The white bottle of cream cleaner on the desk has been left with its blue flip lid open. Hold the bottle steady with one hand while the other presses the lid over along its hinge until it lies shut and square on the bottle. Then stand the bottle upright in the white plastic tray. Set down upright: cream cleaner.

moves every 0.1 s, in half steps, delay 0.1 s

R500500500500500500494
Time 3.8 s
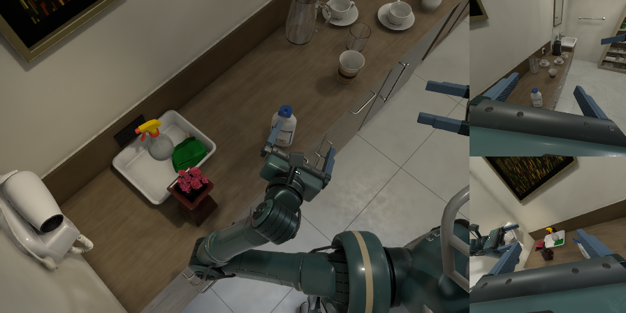C564 R591667360410520540544531584110e691710350 L531674345536528589587524458110e478726294

R494510504501500498500 L494508513
R483526512502500496488 L483522532501498498500
R473542521502500495500 L474536552500498496500
R466554526503502493487 L469548565501498494500
R461562528503502493500 L466556570501498494500
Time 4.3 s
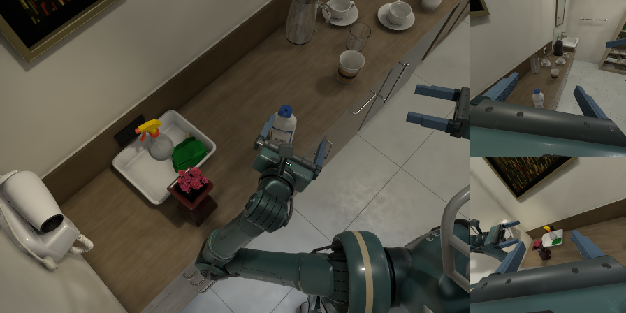C564 R585676364411523540546528585084e689714350 L526681355535527590588521459110e484737295

R458564529503502493486 L466562570501498494500
R460566530504502491500 L470566567501496494500
R460566530504500491486 L472570566501496494500
R460566530504500491500 L477572564501496494500
R457566531504502491487 L482578560501498494500
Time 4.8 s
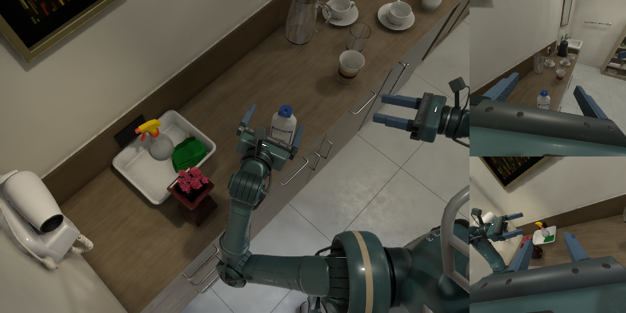C564 R574693372414528542548521585060e683722350 L518699373535524590591516461110e496754292

R458566529503502493500 L484582554501498494500
R458566529503502493486 L489584550501496494500
R460566530504502491500 L495588544501496494500
R460566530504502491486 L501592538499498493500
R460566530504502491500 L505594533499498493500
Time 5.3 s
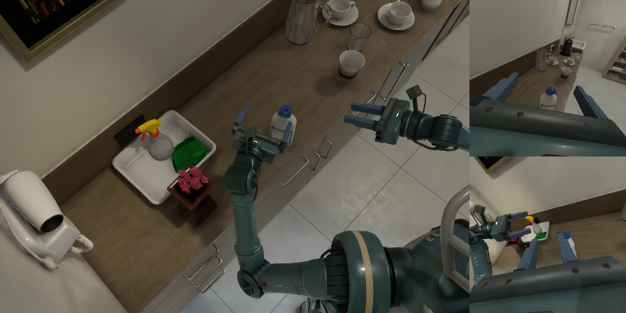C564 R563711380417533545551514585028e674728349 L516722387535522591592510462110e509766286

R460566530504500491486 L512594527501496494500
R460566530503500493500e468510499 L518594523501496494500
R460566530503502493489e466510498 L522594519501498494500
R458566529504502491500 L527594519501498494500
R458566529504502491494 L529592518500498496500
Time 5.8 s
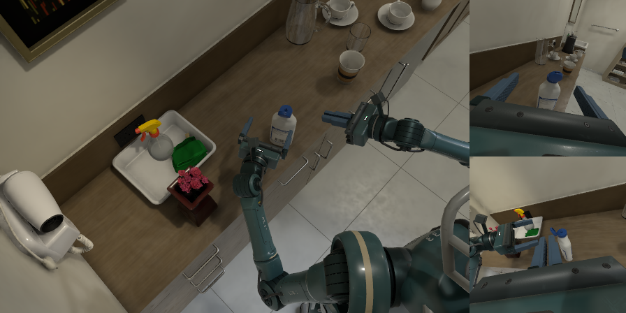C564 R551729389420538547553507585002e665732348 L521748393534519592593505465110e524773279

R461562528503502493500 L531588518500498496500e553516489
R464558526503500493500 L531584523501498494500
R470550522503500493500 L527572528501498494500
R475538517502502495500 L521556527500498496500
R484524510 L511534518499498497500
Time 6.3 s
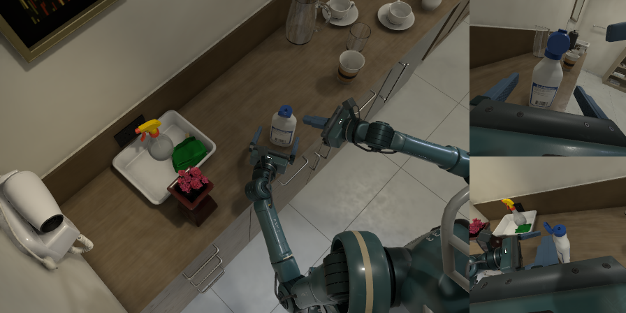C564 R542744395423542549554500584000e655734347 L528769400533517593594501467110e535776279

R494510504 L505514509
hold
hold
R498498499 L501500503
R479498497 L505500518500498500500
R459498494 L512500536500496500500
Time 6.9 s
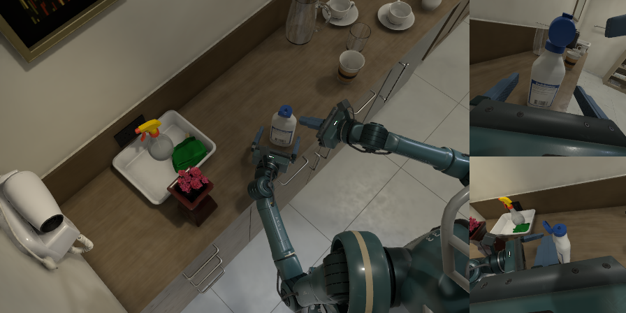C564 R541745396424542549554500584000e652734346 L529770402532518593594500467110e536776281

R444500492500498500500 L517504549500496500500
R444506497 L518506552500498500496
R458516505 L515508544
R474522510 L510506531500498500463
R490516508 L508504517
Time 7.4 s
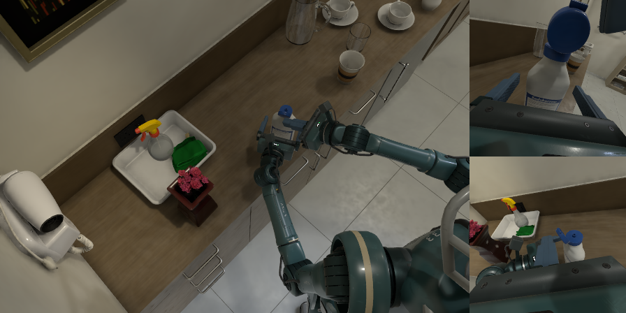C564 R528747396423542548553500585000e640732344 L533772414530517594595500469102e538776291

R497506503 L503502508
hold
L500500500
hold
hold
R507498514 L500500500500500500493
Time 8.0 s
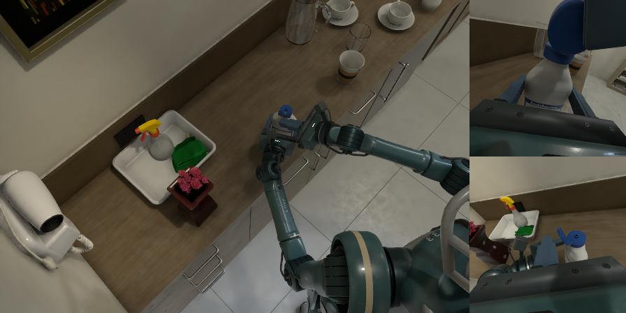C564 R527748396423542548553500585000e639732343 L534772416530517594595500470078e538776292

R514496528 L500500500500500500504
R515488535
R512484536
R511484538
R511490540
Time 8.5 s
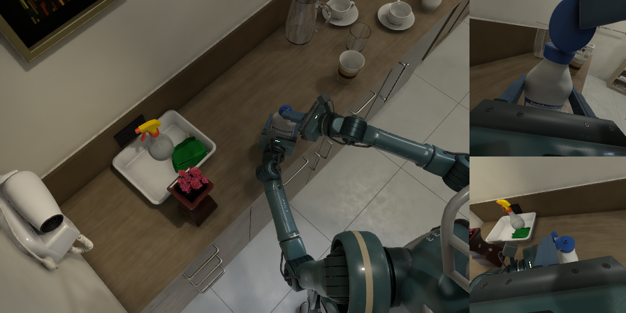C564 R530746404423542548553500585000e640727346 L534772416530517594595500470078e538776292

R510502537
R509514533
R506520525
R503522519
R500524509
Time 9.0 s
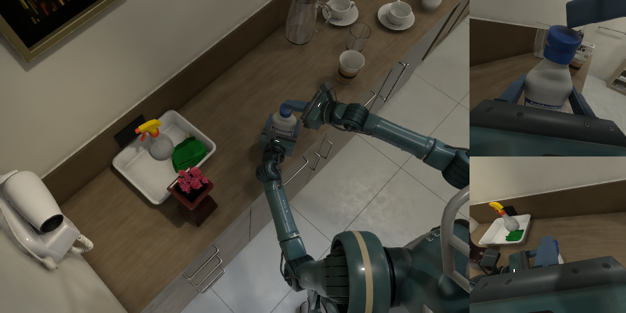C564 R532748413423542548553500585000e637725346 L534772416530517594595500470078e538776292

R501526503
R502534501499500497500
R504544502
R505552502
R508560501
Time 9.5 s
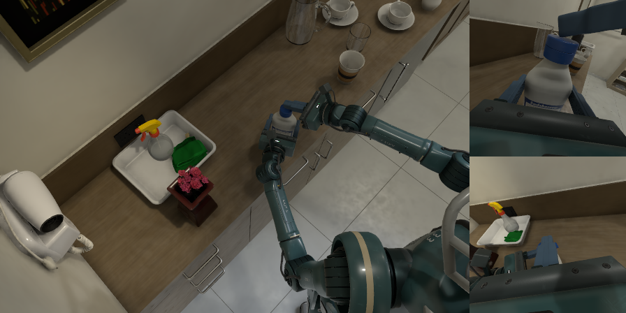C564 R531750413421538549553500585000e636726345 L534772415529517594595500470078e538775292

R510562502
hold
hold
R516528498 L502500501499502502490
R524494491489502486511 L498496499
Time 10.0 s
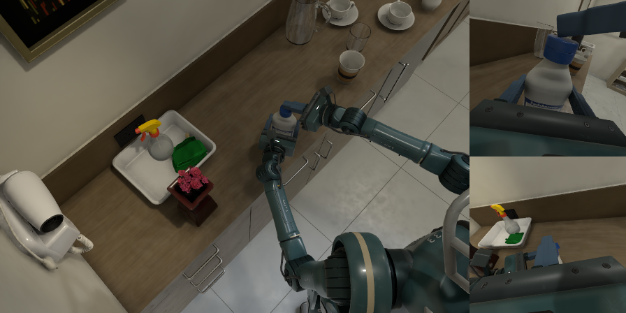C564 R531750413420536549552500585000e638727345 L534772415529517594595500470078e538775293

R531454481e548480524 L489478495e498500499
R535416467497500497540 L475452487500498500500
R548410458499500497533 L460422477503496499500
R557420456501500498540 L450412471502496501500
R563432452500500500540 L443412466502494501500
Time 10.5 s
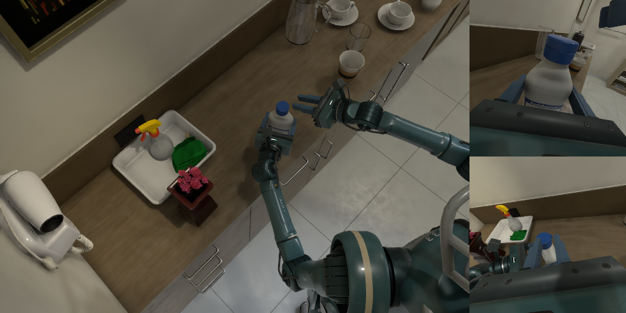C564 R541734405423542548553500585033e654723351 L527762412529519594596500471078e534775292

R570442446500500500540 L440412462503494499500
R572456447500500500540 L438418461503494499500e465490500
R565472453500500500540 L434422461502494501500
R546488466500500500540 L430426462502494501500
R527496479500500500536 L425428462504494500500
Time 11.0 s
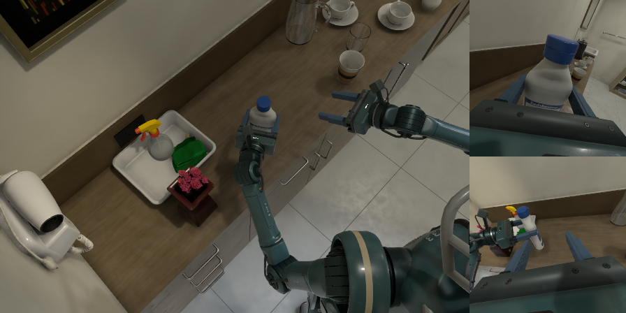C564 R559723393423542548553500585078e671724351 L511741401524519595597500476078e522771291

L419438461503494499500
R503500497 L414446461502494501500
L409454463502494501500e457478498
L406462466502494501500e461478500
L402472469502494501500e461476500
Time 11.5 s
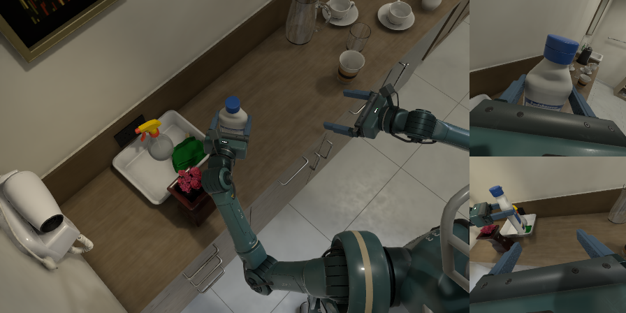C564 R561723391423542548553500585110e673725351 L488726391519518597598500481078e509765290

L399478470502494501500
L398486474502494501500
L398490478500494500500
L396496482500492500500
L395498485502492501500e466464513
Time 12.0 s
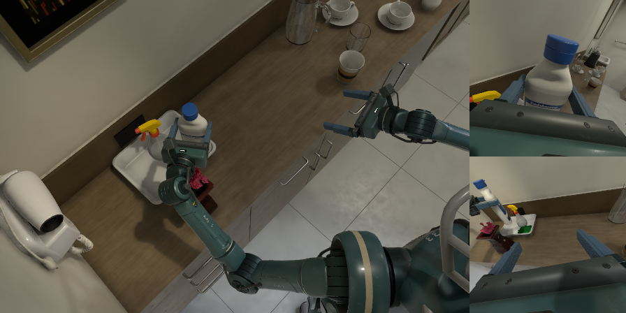C564 R561723391423542548553500585110e673725351 L460723384514518597599500486078e498756290

L395506490502494501500e468462518
L398512493500494500500e466456517
L404530498500494500500
L416548502500494500500
L437572502500492500500
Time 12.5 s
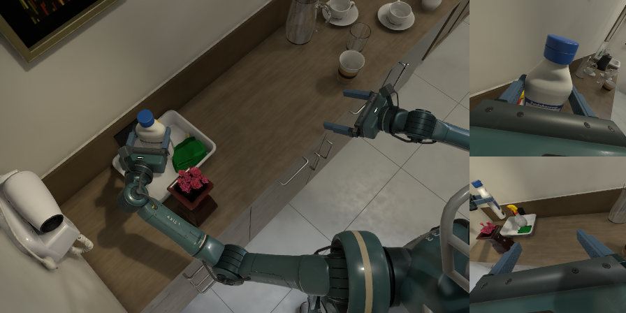C564 R561723391423542548553500585110e673725351 L433728382509518598600500491078e489745295

L460582502
L482576501500496500500
L496558500
L503532499
hold
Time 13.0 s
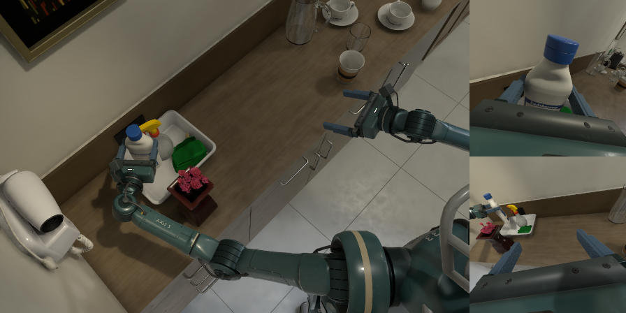C564 R561723391423542548553500585110e673725351 L425747383505518598600500495078e490746296

L500496500
hold
hold
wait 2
L501494498
R503498499 L501492498
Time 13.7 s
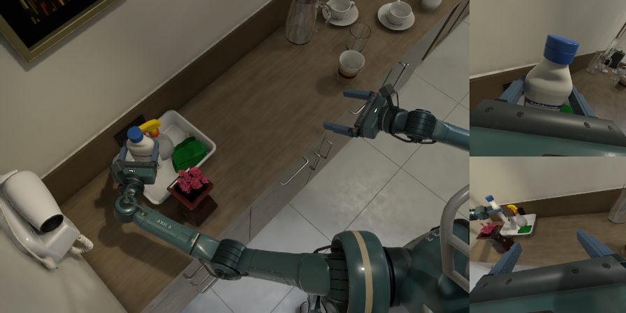C564 R561723391423542548553500585110e673725351 L424748383505518598600500495078e490746296

hold
hold
hold
L503520499
L503546499
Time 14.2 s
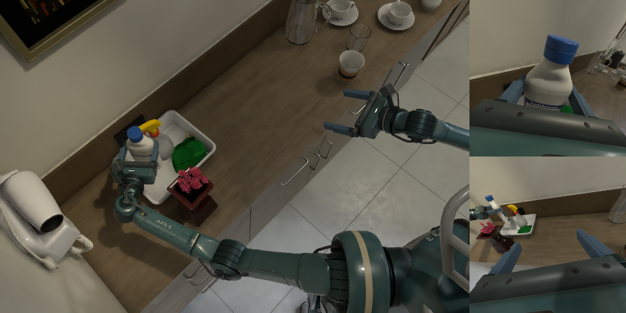C564 R561723391423542548553500585110e673724351 L424747383505518598600501495078e490746296

L503566499e509508513
L501568498
L503566499
L501554498
L500538500
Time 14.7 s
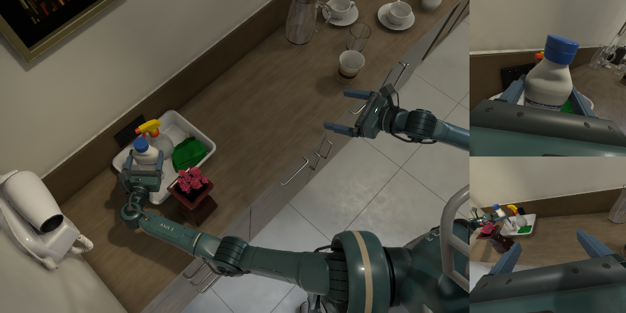C564 R561723391423542548553500585110e673724351 L425766383505518598600500495078e491746299

L500526500
L501512498
hold
hold
hold
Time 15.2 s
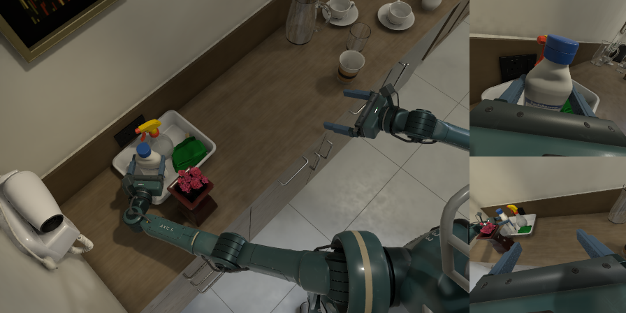C564 R561723391423542548553500585110e673724351 L425771383505518598600500495078e490744300

L500498500501500498532
hold
L503500499500500500500
hold
hold
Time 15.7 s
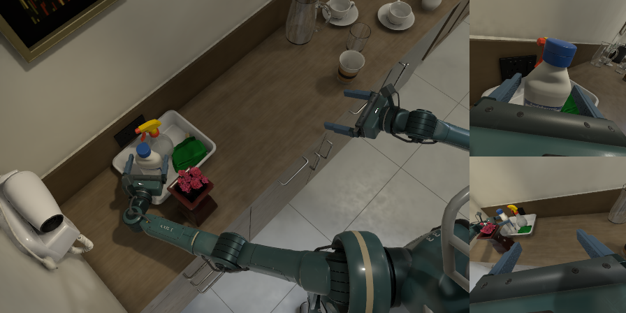C564 R561723391423542548553500585110e673724351 L425771383505517598600500495108e490744300

hold
L498488495
L497462488
L496434479
L495416467e503518469
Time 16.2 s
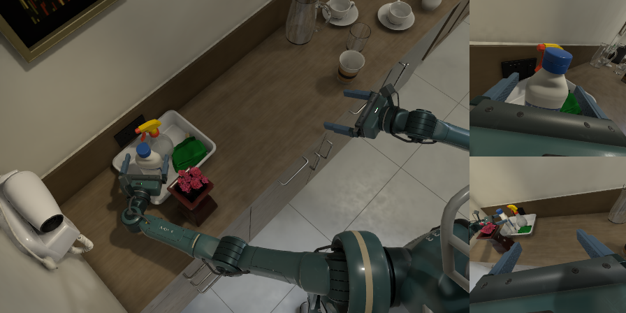C564 R561723391423542548553500585110e673724351 L424763380505518598600500495110e491747296

L492412455
L490414445
R500500500 L490426440
L490446440
L492468455
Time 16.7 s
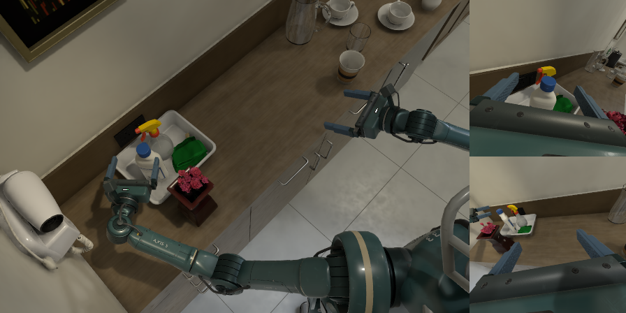C564 R561722391423542548553500585110e673725351 L422743365504518598600500496110e489747286

L496486480
hold
hold
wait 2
L500502500
L498504499
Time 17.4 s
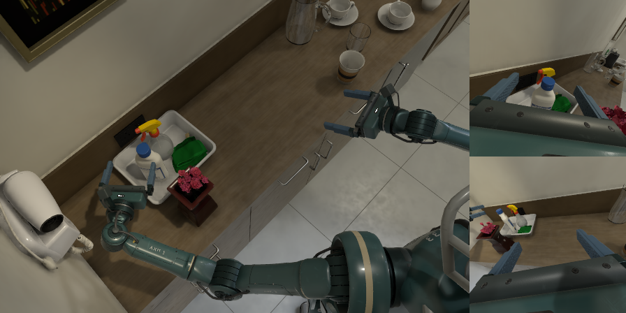C564 R561723391423542548553500585110e673725351 L421741363505517598600500495110e488747285

hold
hold
hold
hold
hold
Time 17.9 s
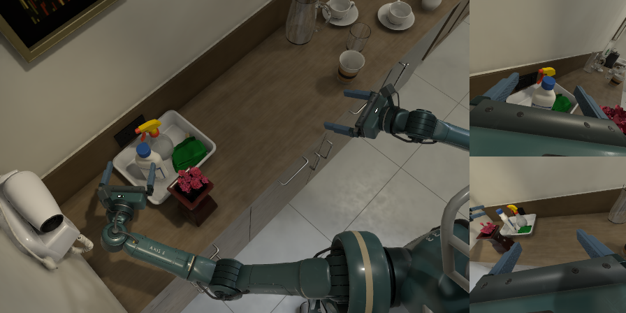C564 R561723391423542548553500585110e673725351 L421741363505517598600500495110e488747285

hold
hold
hold
hold
hold
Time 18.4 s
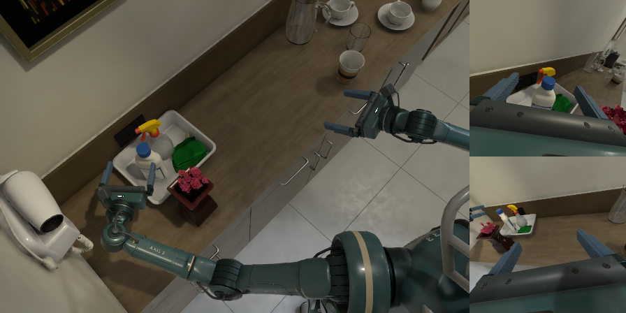C564 R561723391423542548553500585110e673725351 L421741363505517598600500495110e488747285

done
